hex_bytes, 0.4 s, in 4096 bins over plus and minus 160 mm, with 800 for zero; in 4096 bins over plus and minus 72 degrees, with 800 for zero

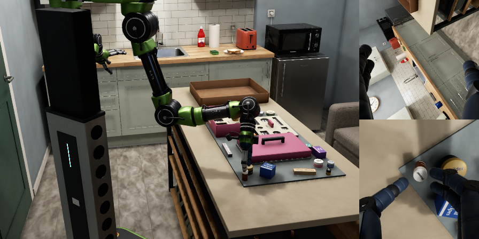R 253 748 1330, 0 100 0, 29 0 96, 30, tips 0 -24 145, 12 23 147, -12 23 147. L -384 512 2176, 59 45 67, -58 82 -4, 126, tips 0 75 145, 12 -74 147, -12 -74 147. Base. Camera 827, -1 38 93, 100 2 0

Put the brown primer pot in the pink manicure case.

80F7FD9107F980B800C6A80081B8008007E18008007EA7F87FD802804800800800000800800800800800800800800800800800800
